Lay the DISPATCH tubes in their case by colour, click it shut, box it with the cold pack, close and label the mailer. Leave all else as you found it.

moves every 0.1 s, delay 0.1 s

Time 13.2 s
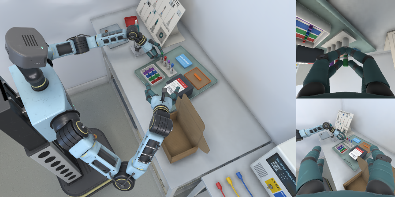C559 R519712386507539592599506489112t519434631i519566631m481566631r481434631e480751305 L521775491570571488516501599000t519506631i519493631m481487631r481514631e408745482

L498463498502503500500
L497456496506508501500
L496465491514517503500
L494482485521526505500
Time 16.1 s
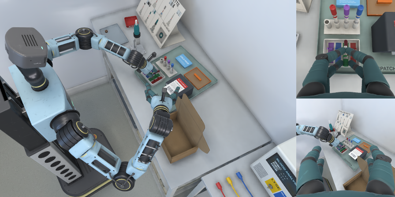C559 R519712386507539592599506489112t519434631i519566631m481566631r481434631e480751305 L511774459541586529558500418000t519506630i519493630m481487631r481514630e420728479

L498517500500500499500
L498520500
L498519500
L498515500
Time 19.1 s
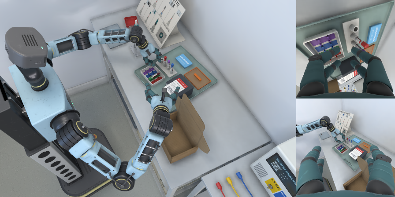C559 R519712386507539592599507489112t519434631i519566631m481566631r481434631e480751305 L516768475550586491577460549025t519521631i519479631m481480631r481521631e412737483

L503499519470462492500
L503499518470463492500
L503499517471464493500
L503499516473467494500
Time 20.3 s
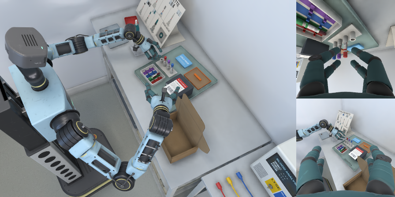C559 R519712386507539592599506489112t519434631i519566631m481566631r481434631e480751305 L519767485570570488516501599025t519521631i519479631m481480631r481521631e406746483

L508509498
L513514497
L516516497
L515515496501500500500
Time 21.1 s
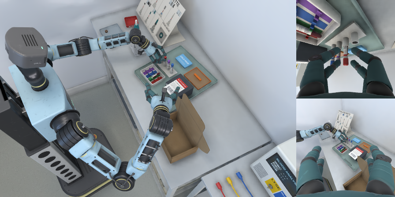C559 R520712386507539592599506489112t519434631i519566631m481566631r481434631e480751305 L526774484570571488517499599025t519521631i519479631m481480631r481521631e412745478

hold
hold
L499500500499500500500t500494500i500505500m500505500r500495500
hold
L499500501t500494500i500505500r500495500
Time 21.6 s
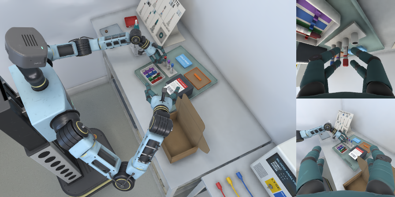C559 R519712386507539592599506489112t519434631i519566631m481566631r481434631e480751305 L526775484570571488517500599018t519517631i519482631m481483631r481518631e412745478

Lt500494500i500505500m500505500r500495500
Lt500494500i500505500r500495500
L499499500t500494500i500505500m500505500r500495500
Lt500494500i500505500m500499500r500500499
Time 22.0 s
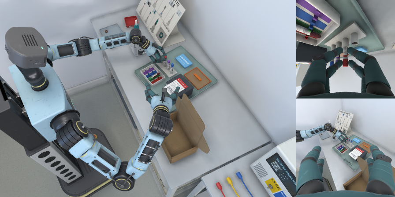C559 R519712386507539592599506489112t519434631i519566631m481566631r481434631e480751305 L526775484570571488517500599006t519510631i519488631m481486631r481514632e412745478

Lt500495500i500505500r500500499
Li500505500
Li500505500m500501500
Lt500497498i500504498m500505498r500496499
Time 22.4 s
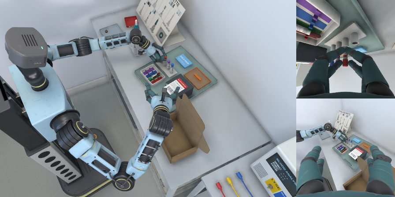C559 R519712386507539592599506489112t519434631i519566631m481566631r481434631e480751305 L526775484570571488517500599000t519506632i519492632m481484631r481514631e413744478

Lt500493496i500509495m500511496r500490496
Lt500496498i500504497m500506498r500495498
Li500504498r500496499
Lr500496499
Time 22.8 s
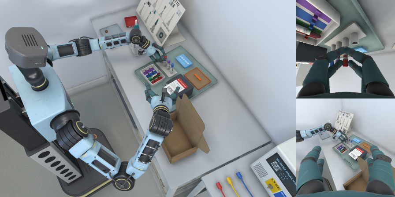C559 R519712386507539592599506489112t519434631i519566631m481566631r481434631e480751305 L526775484570571488517500599000t519505631i519492631m481486631r481513631e413744478

L498498500
L498490500
L498480500500501500500
L498465499502503501500i500504499
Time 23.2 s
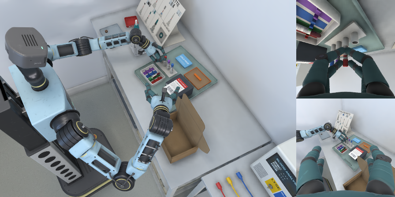C559 R519712386507539592599506489112t519434631i519566631m481566631r481434631e480751305 L526773484570571488517500599000t519505631i519492631m481486631r481514631e413744478

L498456496506508501500t500498499i500504499
L496464491513517503500i500504498
L494480486520527504500
L493496482525534506500
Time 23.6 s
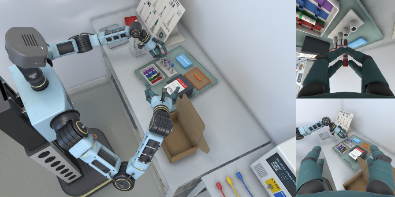C559 R519712386507539592599506489112t519434631i519566631m481566631r481434631e480751305 L526762482566574486531490595000t519505631i519492631m481486631r481514631e415738480

L492504480527538507500
L492506479528539507500
L492506479529539507500
L492507479529539507500
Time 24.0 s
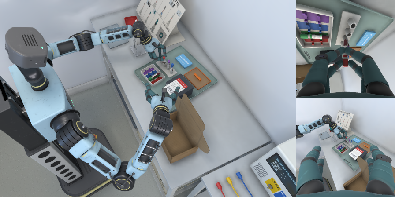C559 R520712386507539592599506489112t519434631i519566631m481566631r481434631e480751305 L523764475554583485566469568000t519505631i519492631m481486631r481514631e418734479

L492507479529539507500
L492507478529540507500
L491508479529540507500
L491508479529540507500
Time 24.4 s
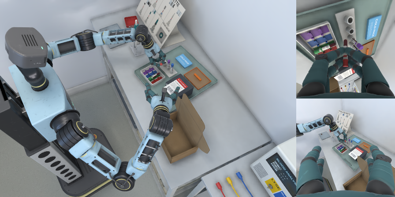C559 R520712386507539592599506489112t519434631i519566631m481566631r481434631e480751305 L521767469543590492589460522000t519505631i519492631m481486631r481514631e422730476

L491508478529539506500i500503499
L492507478529539506500
L492508478529539507500
L491508478529539507500
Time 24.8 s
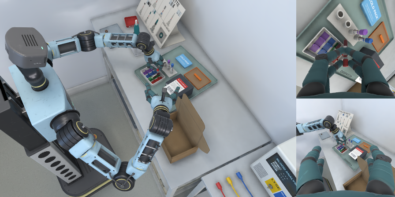C559 R519712386507539592599506489112t519434631i519566631m481566631r481434631e480751305 L519769462536593505590467471000t519505631i519492631m481486631r481514631e424728474

L491508479528539507500e507499491
L491507479527537507500
L492507481525534506500
L493505485520527505500
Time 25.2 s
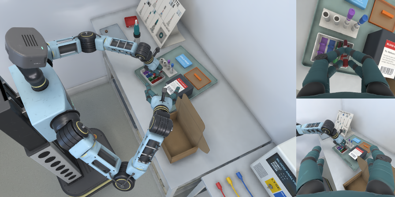C559 R519712386507539592599506489112t519434631i519566631m481566631r481434631e480751305 L516772456534592519571488431000t519505631i519492631m481486631r481514631e425727471

L495504489514520503500
L496502493508512502500
hold
hold
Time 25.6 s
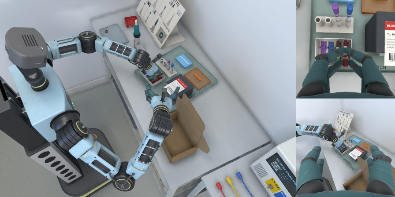C559 R519712386507539592599506489112t519434631i519566631m481566631r481434631e480751305 L515773453535590524558500418000t519505631i519492631m481486631r481514631e426727471

hold
hold
L499504500
L499509500
L498515500
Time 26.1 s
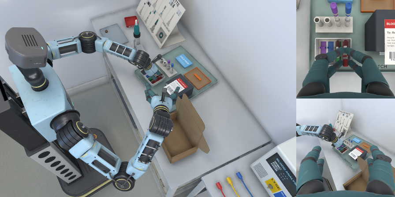C559 R519712386507539592599506489112t519434631i519566631m481566631r481434631e480751305 L515774453535590524557500418000t519505631i519492631m481486631r481514631e426727471

L498518501501500499500
L498517501
L498514500
L498509500500500500500
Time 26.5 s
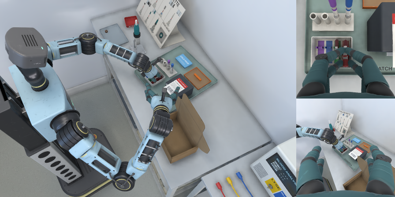C559 R519712386507539592599506489112t519434631i519566631m481566631r481434631e480751305 L515780453536590525557500418000t519505631i519492631m481486631r481514631e425730471

hold
hold
hold
hold
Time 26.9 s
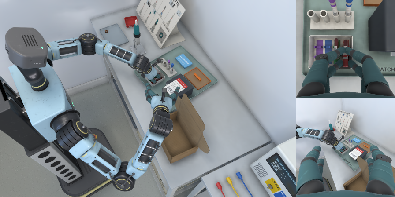C559 R519712386507539592599506489112t519434631i519566631m481566631r481434631e480751305 L515781453535590525557500418000t519505631i519492631m481486631r481514631e425730470

Lt500500499i500502499m500504499r500497499
L499497500t500507500i500495499m500499499r500501499
L499492500t500514500i500489500m500495500r500505500
L499484500t500515500i500487500m500493500r500506500
L499471502497497499500i500491501r500506501
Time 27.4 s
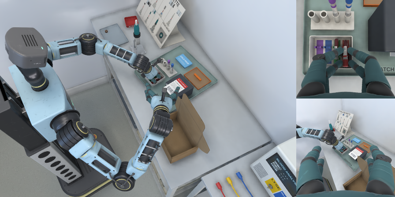C559 R520712386507539592599506489112t519434631i519566631m481566631r481434631e480751305 L515779453535590525557500418017t519517631i519483631m481483631r481517631e425729471

L499461504494492498500t500504500r500503500
L501465509487482497500
L503476513480473495500
L504489517474466494500
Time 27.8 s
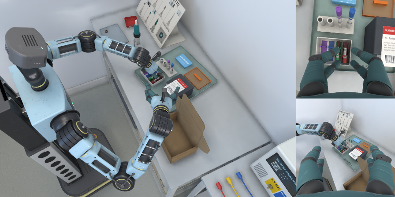C559 R519712385507539592599506489112t519434631i519566631m481566631r481434631e480751305 L516769455535592520568490428025t519521631i519479631m481479631r481520631e425726472

L504496518472463494500
L504498519471461493500
L504498518471461493500
L503499519471461493500
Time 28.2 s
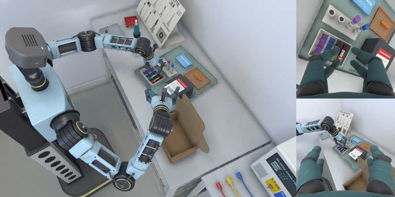C559 R520712386507539592599506489112t519434631i519566631m481566631r481434631e480751305 L518768460536593505589468467026t519521631i519479631m481479631r481520631e424728474

L503499519471461493500
L503499519471461493500
L504499518471461493500
L504499518471461493500
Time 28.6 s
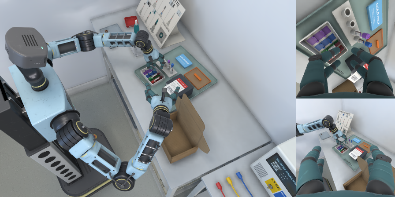C559 R519712386507539592599506489112t519434631i519566631m481566631r481434631e480751305 L519768466543590493589459518026t519521631i519479631m481479631r481520631e420732477

L504499518471461493500e488518505
L503499518471461493500
L503499518471461493500
L503499518471461493500
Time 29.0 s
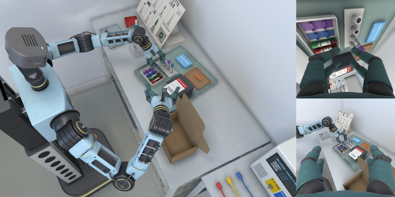C559 R519712386507539592599507489112t519434631i519566631m481566631r481434631e480751305 L521768471554583485569467564026t519521631i519479631m481479631r481520631e416737479

L503499517471461493500
L503499516472463493500
L503499515475466494500
L502499512480473495500
